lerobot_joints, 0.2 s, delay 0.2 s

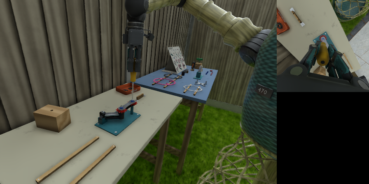R joints 135 45 51 120 -65 -73 -128, 621 -187 241, 0 0 -100, -15 99 0, 24. Torso joints 594. Camera 609 415 369, -2 -93 -38, -100 0 6
{"j1.pos": 134.7, "j2.pos": 45.2, "j3.pos": 51.1, "j4.pos": 119.7, "j5.pos": -65.3, "j6.pos": -72.9, "j7.pos": -128.5, "grip.pos": 22, "t1.pos": 593.7}

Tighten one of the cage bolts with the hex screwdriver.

{"j1.pos": 133.8, "j2.pos": 45.5, "j3.pos": 51.5, "j4.pos": 119.8, "j5.pos": -66.1, "j6.pos": -72.9, "j7.pos": -136.1, "grip.pos": 0, "t1.pos": 593.7}
